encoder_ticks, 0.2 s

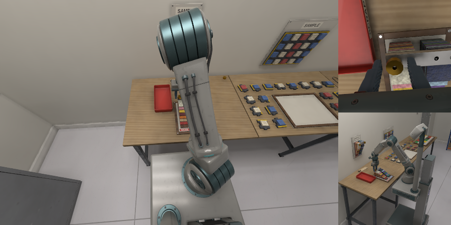R joints -30 30 -33 115 23 42 -16, 509 31 101, 0 0 -100, -2 -100 0, 40. Torso joints 496. Base. Head -5 56. Camera -6 144 695, 56 -5 -83, -9 -100 0
1702,2384,1675,3355,2314,2527,1871,40,496,0,0,2048,1992,2685

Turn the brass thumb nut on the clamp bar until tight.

1714,2381,1691,3355,2303,2524,1824,40,496,0,0,2048,1992,2685
